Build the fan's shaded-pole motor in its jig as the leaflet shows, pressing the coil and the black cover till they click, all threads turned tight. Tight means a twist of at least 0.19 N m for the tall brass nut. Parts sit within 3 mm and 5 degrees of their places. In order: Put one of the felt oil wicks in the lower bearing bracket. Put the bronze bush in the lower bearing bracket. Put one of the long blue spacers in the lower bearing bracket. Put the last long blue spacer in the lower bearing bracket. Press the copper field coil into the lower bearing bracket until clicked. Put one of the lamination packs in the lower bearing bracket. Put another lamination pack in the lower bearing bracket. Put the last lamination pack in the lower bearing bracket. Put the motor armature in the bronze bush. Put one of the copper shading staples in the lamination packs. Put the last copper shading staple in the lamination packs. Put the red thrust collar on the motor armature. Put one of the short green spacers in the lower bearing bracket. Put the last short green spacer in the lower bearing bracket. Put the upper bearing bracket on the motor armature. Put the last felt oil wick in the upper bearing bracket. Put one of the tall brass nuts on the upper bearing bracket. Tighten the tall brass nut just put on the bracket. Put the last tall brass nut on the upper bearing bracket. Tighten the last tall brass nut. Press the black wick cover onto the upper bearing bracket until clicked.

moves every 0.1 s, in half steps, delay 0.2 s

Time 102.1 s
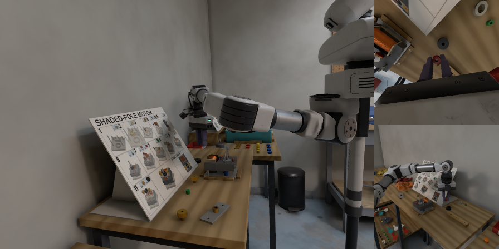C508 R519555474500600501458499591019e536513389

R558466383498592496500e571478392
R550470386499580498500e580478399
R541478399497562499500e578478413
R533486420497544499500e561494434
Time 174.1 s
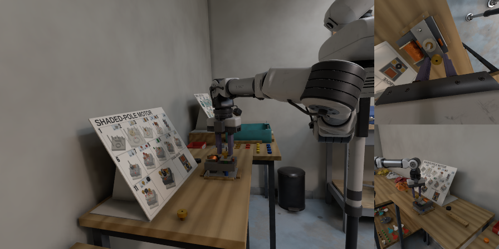C508 R531556434500600501593500464031e570503352

hold
R500500500500500500483
hold
hold
hold
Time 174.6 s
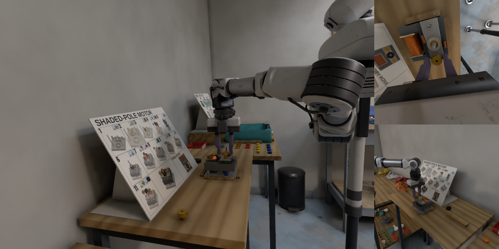C508 R531556434500600501595500470031e570502353

hold
hold
R500500500500508500500
R500500500500544500500
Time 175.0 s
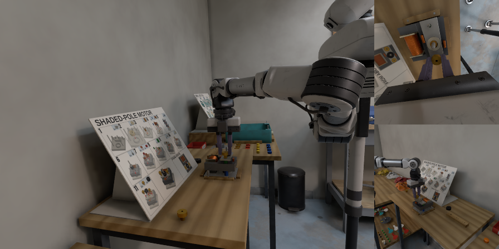C508 R531556434500600501595500470022e570502353

R500500500500584500500
R500500500500608500500e476554495
R500500500500612500500
R500500500500614500500e485534500
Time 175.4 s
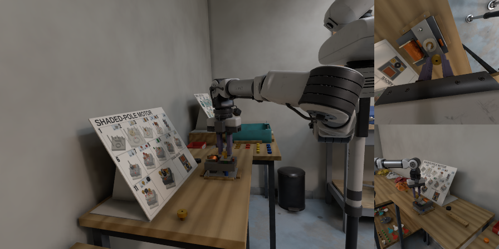C508 R531556434500600501564500423022e568508352

R500500500500614500500e494514501
R500500500500614500500e500500500
R500500500500614500500e500500500
R500500500500614500500e496508500
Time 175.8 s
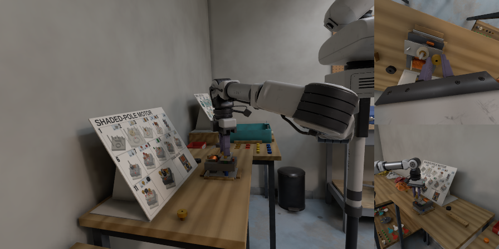C508 R531556434501600501501501400022e566513352

R500500500500614500500e498502501
R500500500500614500500e496504502
R500500500501614502500e503496501
R500500500501614502500e500502500
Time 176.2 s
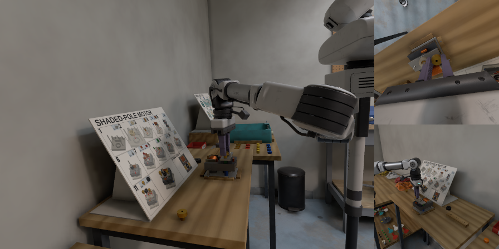C508 R531556434501600501431501428022e565513352

R500500500501614502500e504496498
R500500500501616502500e500502500
R500500500501616502500e503494501
R500500500499614503500e500502500
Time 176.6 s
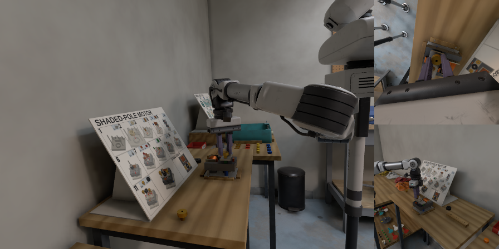C508 R531556434501600501400501498022e565513352

R500500500499614503500e502496499
R500500500501614502500e500502500
R500500500500614500500e504494498
R500500500500614500500
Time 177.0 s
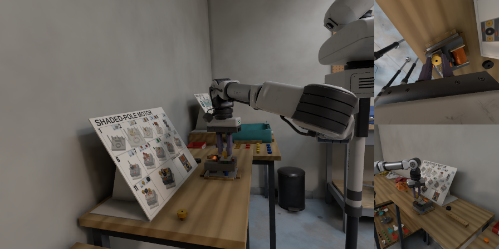C508 R531557434501600501428500569022e565513352

R500500500501614502500e502502499
R500500500501614502500e501504497
R500500500501614502500e506488499
R500500500500614500500e497506499
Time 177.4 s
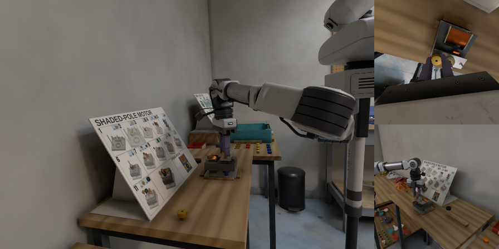C508 R531557434501600501498499600022e565513352

R500500500500614500500
R500500500500614500500
R500500500500608500510
R500500500500572500509
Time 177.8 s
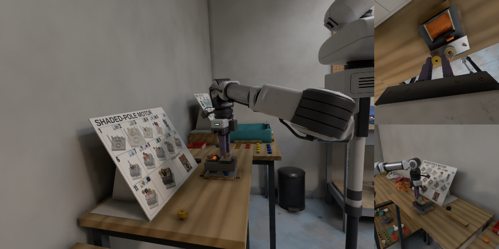C508 R531557434501600501575499566022e563518352

hold
hold
hold
hold
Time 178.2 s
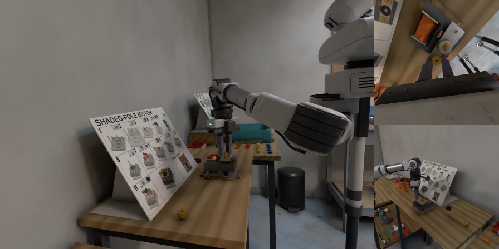C508 R531557434501600501588499547031e561522353

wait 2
R500500500500458500500e511478495
R500500500500414500500
R500498500500388500500
R500498500500386500500
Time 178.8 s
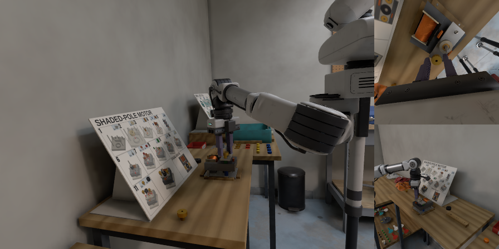C508 R531557434501600501578499562031e563518352

R500500500500386500500
R500500500500386500500e524446500
R500500500500386500500
R500500500500386500500e516466502
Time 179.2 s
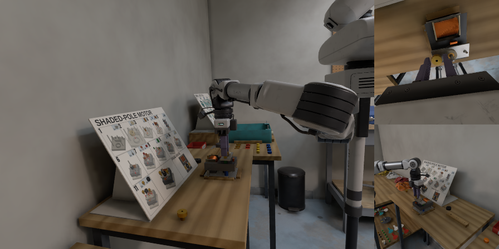C508 R531557434501600501502499600031e567508352

R500500500502386499500e511484500
R500500500502386499500e504498498
R499500498500386500500e504494500
R500500500500386500500e500500500
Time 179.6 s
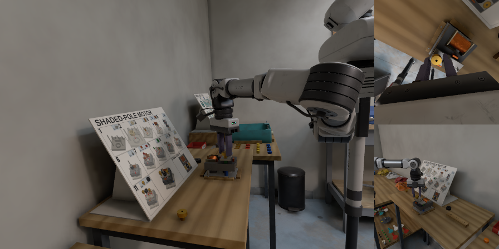C508 R531556434501600501431500572031e570503352

R500500500500386500500e503496501
R500500500500386500500e496508500
R500500500500386500500e502498499
R500500500502386499500e498504501
